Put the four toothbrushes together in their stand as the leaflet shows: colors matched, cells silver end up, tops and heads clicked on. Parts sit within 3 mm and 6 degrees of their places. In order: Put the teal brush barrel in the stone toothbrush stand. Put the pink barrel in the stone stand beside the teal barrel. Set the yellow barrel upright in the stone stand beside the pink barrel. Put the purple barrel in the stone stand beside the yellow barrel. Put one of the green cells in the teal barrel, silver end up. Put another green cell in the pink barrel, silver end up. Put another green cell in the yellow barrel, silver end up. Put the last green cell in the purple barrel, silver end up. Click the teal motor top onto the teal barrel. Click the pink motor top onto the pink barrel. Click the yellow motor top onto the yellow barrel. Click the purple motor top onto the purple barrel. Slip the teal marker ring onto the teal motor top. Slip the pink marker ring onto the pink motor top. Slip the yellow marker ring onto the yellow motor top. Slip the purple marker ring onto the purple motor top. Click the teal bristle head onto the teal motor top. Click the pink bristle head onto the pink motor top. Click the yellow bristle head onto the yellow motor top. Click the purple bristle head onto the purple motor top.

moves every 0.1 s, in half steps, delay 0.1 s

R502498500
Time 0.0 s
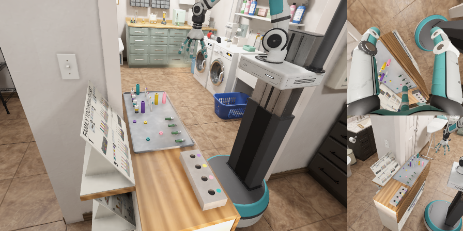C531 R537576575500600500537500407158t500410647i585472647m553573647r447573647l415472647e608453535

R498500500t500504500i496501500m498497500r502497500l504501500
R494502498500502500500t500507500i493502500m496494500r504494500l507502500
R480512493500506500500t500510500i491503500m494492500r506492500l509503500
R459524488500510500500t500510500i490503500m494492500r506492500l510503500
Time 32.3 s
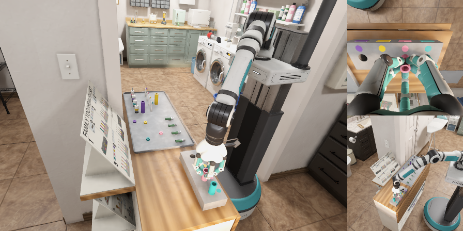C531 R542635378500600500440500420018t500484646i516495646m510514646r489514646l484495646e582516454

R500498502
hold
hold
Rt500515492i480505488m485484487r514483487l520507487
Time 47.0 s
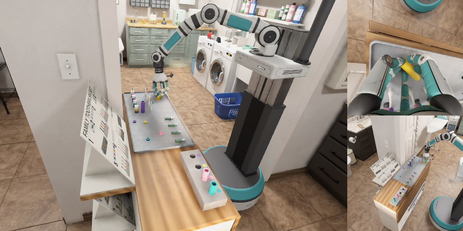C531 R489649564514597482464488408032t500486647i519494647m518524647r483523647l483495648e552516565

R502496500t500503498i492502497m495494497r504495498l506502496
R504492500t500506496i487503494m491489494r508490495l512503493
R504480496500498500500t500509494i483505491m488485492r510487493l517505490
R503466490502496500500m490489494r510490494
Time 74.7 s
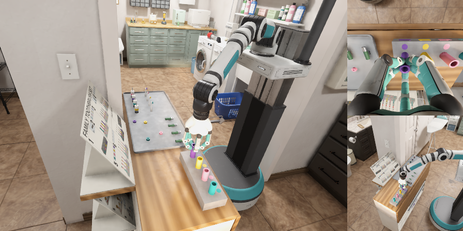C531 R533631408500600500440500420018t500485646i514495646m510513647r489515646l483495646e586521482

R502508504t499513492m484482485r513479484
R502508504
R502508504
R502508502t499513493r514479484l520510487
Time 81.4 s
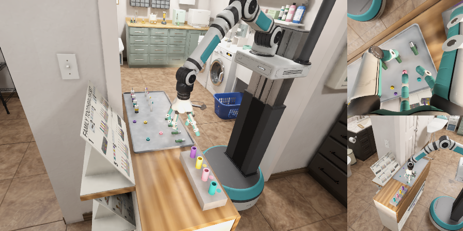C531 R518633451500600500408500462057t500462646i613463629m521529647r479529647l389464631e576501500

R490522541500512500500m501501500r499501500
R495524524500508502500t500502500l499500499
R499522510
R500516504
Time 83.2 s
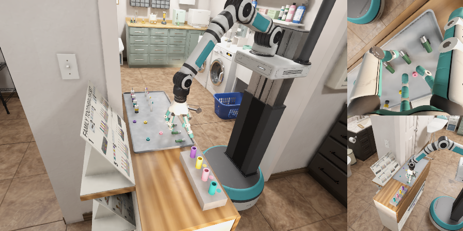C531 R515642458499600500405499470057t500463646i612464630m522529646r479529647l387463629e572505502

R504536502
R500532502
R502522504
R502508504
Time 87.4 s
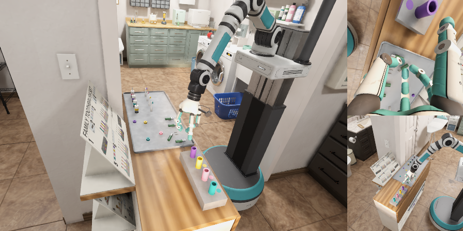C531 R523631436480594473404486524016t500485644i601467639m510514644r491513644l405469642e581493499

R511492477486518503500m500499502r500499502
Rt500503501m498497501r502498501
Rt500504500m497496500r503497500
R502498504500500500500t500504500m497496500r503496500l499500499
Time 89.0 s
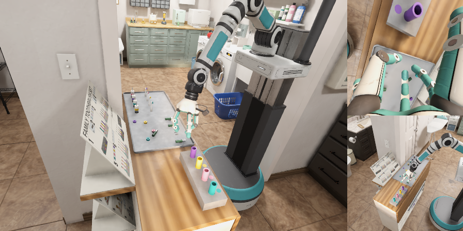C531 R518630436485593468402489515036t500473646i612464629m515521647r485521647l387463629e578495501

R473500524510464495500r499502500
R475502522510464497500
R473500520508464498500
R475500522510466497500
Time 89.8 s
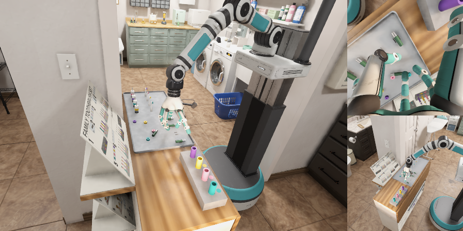C531 R507632444502598478408493462039t500472647i612464629m516522647r484523647l387463629e570505504

R477502519508466502500
R477500519510464501500
R477500519510464503500
R477500519508466506500
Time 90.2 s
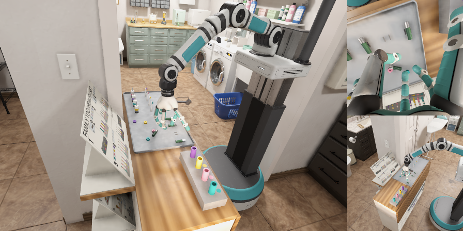C531 R501632448506599487424496435039t500472647i612464629m516522647r484523647l387463629e567513504

R477500519508466506500
R475502520508464504500
R473502522508464506500
R473506524508464508500
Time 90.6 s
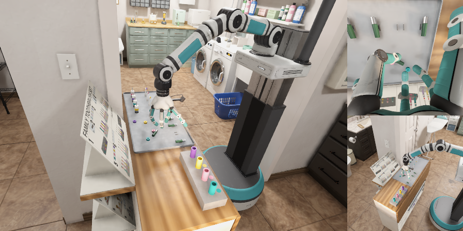C531 R495633452504600495444498417039t500472647i612464629m516522647r484523647l387463629e565518504

R473508524506466508500
R475520522504470506500
R481528517504476506500
R493526510502486504500
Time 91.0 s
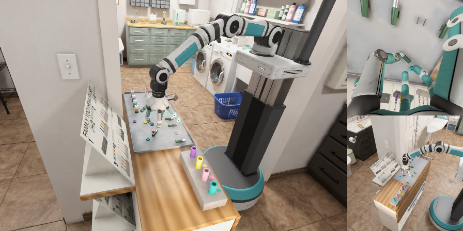C531 R490637456501600499463500407039t500472647i612464629m516522647r484523647l387463629e564523505

R498514504
R500504502
R502500502
hold
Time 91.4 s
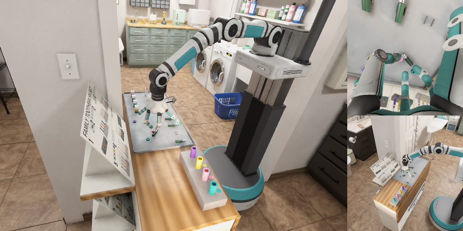C531 R489640456500600500467500406039t500472647i612464629m516522647r484523647l387463629e564527505

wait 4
R502500504
R502504504
R502518504
R502532504500498500500
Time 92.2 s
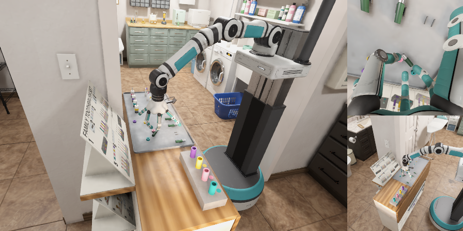C531 R489642456500600500467500406039t500472647i612464629m516522647r484523647l387463629e563528505

R502540504
R502534502
R502522502
R502508502
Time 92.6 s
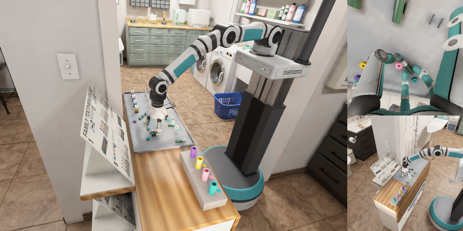C531 R489650457500600500468500405039t500472647i612464629m516522647r484523647l387463629e563534505

hold
R502500504
hold
hold
Rt500502500m499498500r501498500
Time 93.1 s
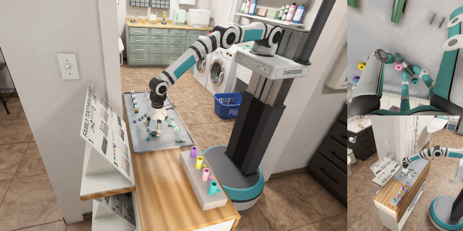C531 R489650456500600500468500405039t500472647i612464629m516522647r484523647l387463629e563536505

Rt500505500m497495500r503496500
Rr503496500
Rt500505500m497495500r503496500
Rt500505500m497495500r503496500
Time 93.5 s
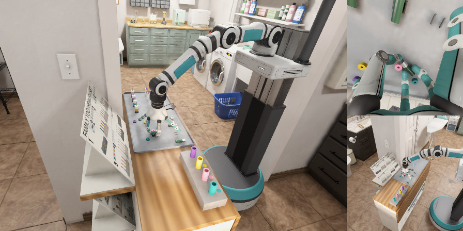C531 R489650456500600500468500405031t500476647i612464629m514519647r486519647l387463629e563536505

Rt500505500m499500500r501500500
Rt500501499m498499499r502498499
Rt500503497i497501503m496496497r504496497l503501503
Rt500504497i495502505m495495497r505494497l506502505
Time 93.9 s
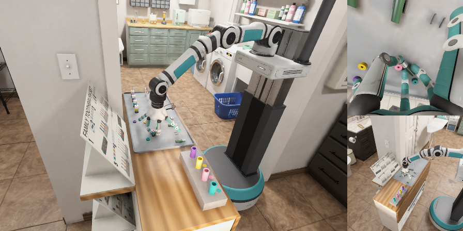C531 R489650457500600500468500405027t500480646i612464629m513517647r486518647l387463629e563536505

Ri494502505
R502500502i494502505r505497498l506502505
Ri494502505m495498498l506502505
Ri494502505l506502505
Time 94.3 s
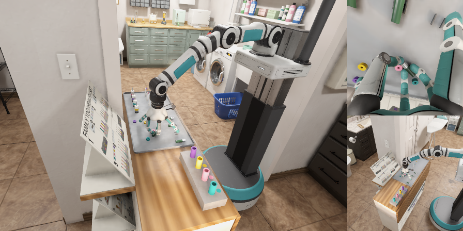C531 R489651457500600500468500405022t500482645i606466635m513514646r487515646l393465634e563536505

Ri494502504l506502504
Ri494502504m494499498r505500498l506502504
Ri494502504r506500498l506502504
Ri494502504l507502504
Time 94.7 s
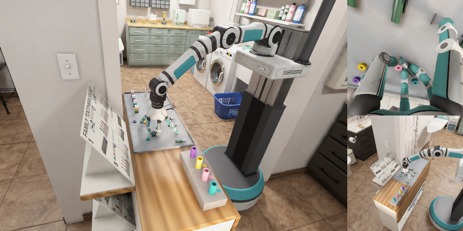C531 R489651457500600500468500405022t500482645i599468640m513514646r487515646l400467639e563536505

Rl507502504
R502496504i497501501l506502503
R502490504m494499498l505502502
R500480502i499500500m493499498r507499498
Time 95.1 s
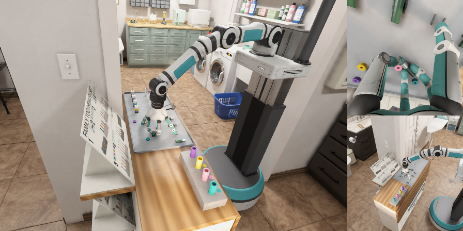C531 R489651457500600500468500405022t500482645i594470643m512514646r487515645l408470644e563536505

R500470502i497501501l502501501
R502476502i496501502
R502486502t500501500
hold
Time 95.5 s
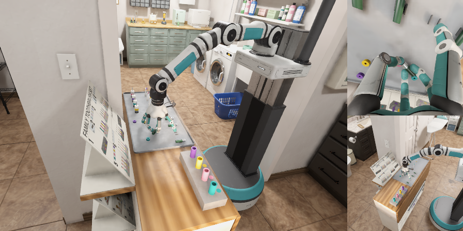C531 R489646457500600500468500405022t500482645i591471644m512515646r487516646l411471645e563532505

Rm492498497r508499498
hold
R502496504
hold
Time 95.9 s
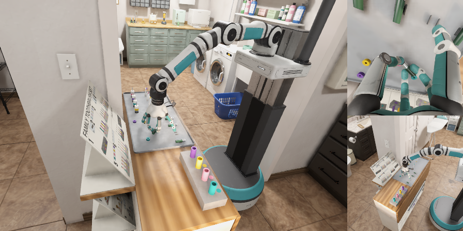C531 R489646456500600500468500405022t500482645i589471645m512515646r487516646l411471645e563531505

Rr508499497
hold
Rm491498497
hold
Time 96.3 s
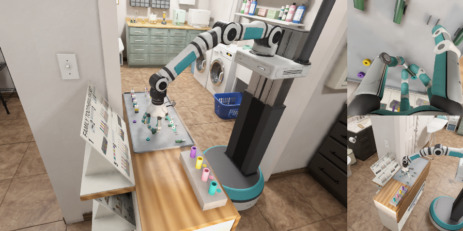C531 R489646457500600500468500405022t500482645i589471645m512515646r487516646l411471645e563531505

hold
R502492502500502500500m492499497
R502484502498504500500
R506466498494512502500
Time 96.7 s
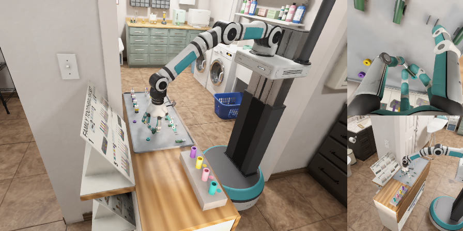C531 R489645456500600500467500406022t500482645i589471645m512515646r487516646l411471645e563531505

R511450489492520502500
R522438469484534505500
R535434450478546507500
R541440443476552505500
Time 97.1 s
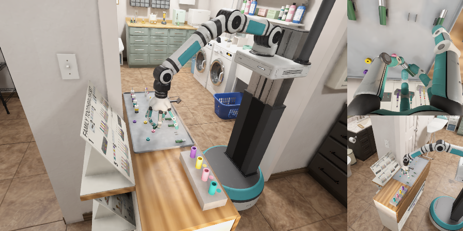C531 R493634451496599491448490415022t500482645i589471645m512515646r487516646l411471645e565518505

R543452441474552504500
R539464444474552504500
R539468446474552502500
R537472448472552502500
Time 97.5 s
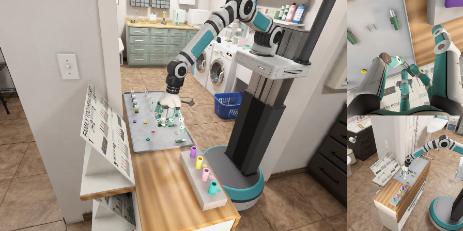C531 R501625437486596476420475446022t500482645i589471645m512515646r487516646l411471645e573502503

R537474450470552500500
R537476452470550498500
R533476452470550498500
R533478452470550498500
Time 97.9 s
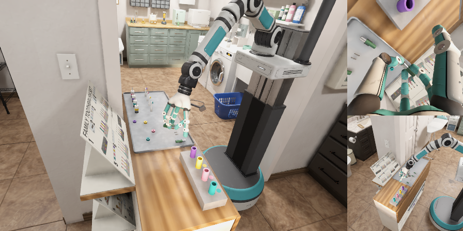C531 R510619424473588462405468493022t500482645i589471645m512515646r487516646l411471645e581493499

R533478452468550498500
R535478452466548496500t500500499m491498497
R533476454466546496500
R533478454464546496500
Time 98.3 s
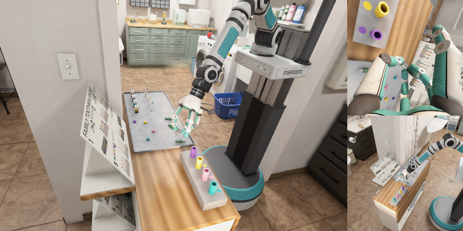C531 R516615414461580454409474531022t500482645i589471645m512515646r487516646l411471645e586491496

R533478452462544496500m492499497
R535478452460542494500t500503499m497497498r503497498
R535478452460542494500
R535482454458542495500m496497498r504497498
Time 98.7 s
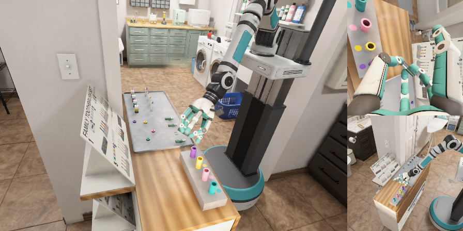C531 R523610403448568448425492565022t500482644i589471645m513515646r487516646l411471645e593490491

R535482452456540495500
R535482450456536497500
R535482448454534497500r505498498
R537486448452532495500
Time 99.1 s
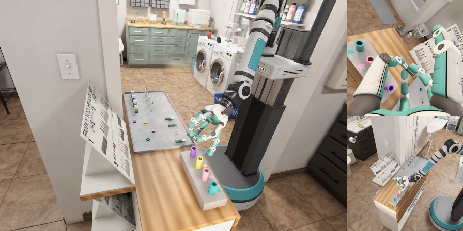C531 R530606391435553446448520583021t500483644i589471645m512514646r487515646l411471645e601493484

R537488448450532495500m495499498
R539492446448530497500
R541496443448526497500
R541502441446524497500
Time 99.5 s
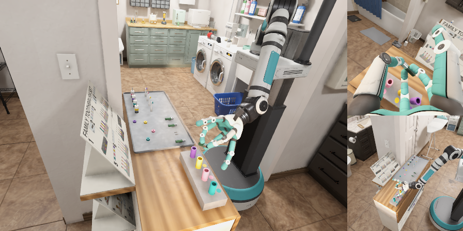C531 R539604379424535445469554578021t500483644i589471645m512514645r487515646l411471645e608502476

R539512442444522497500
R537530446446520499500
R531544452448518499500r506499498
R522556469452514499500
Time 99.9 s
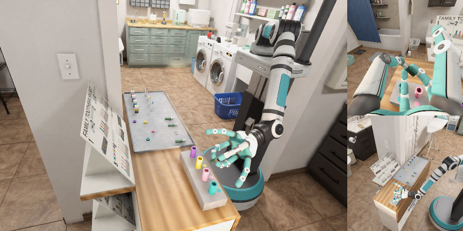C531 R547610364415513449484586549021t500483644i589471645m512514645r487515646l411471645e617529467

R513560485458510501500
R508544498474506502500
R504522504490502501500m494499498
R500504504
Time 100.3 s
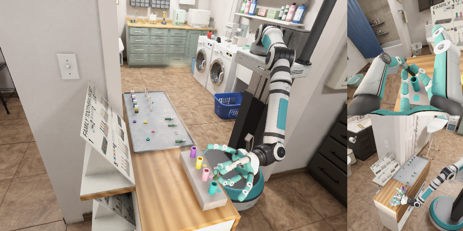C531 R549619362412503453486594531021t500483644i589471645m512515646r487516646l411471645e620548467

hold
hold
hold
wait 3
R500498504506504494500
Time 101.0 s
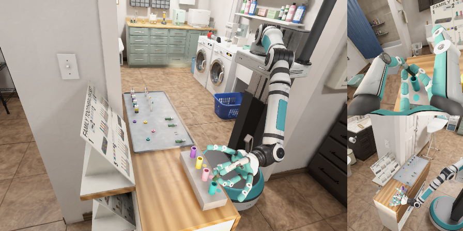C531 R549620362412503452486594531021t500483644i589471645m512515646r487516646l411471645e620549467

R500500504509506487500r506499498
R502504502506504492500
R500512504
R500514504r507498498
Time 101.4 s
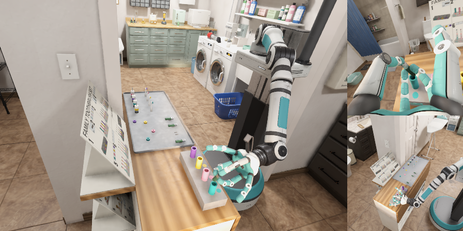C531 R549622362411510455493593536021t500483644i589471645m512515646r487516646l411471645e620549467

R500506502t500501500
R502504504m493499499
R502500504m493499498
R504498500
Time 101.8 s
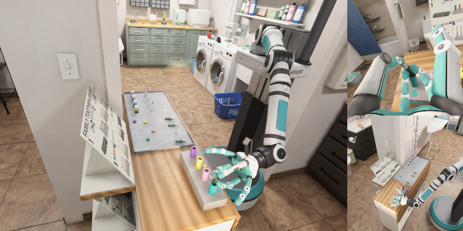C531 R549624362411510455493593536021t500483644i589471645m512515646r487516646l411471645e620551467

R504500498
R504500500498500498500r507498497
R504500500496500496500
R502500504490500495500
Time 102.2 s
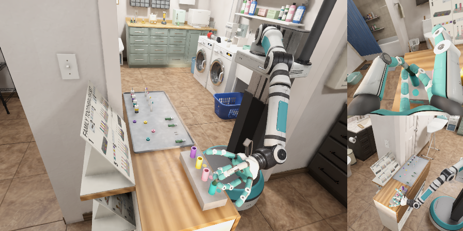C531 R549624362411510455493593535021t500483645i589471645m512515646r487516646l411471645e620553467

R499500510483500491500
R495500512477500487500
R495502514473500486500
R495504514473500488500
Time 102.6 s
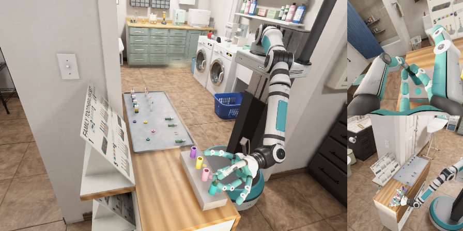C531 R549625362412512454500597524021t500483645i589471645m512515646r487516646l411471645e620551467

R497506514477500489500
R499504510486500493500
hold
Rm492500497
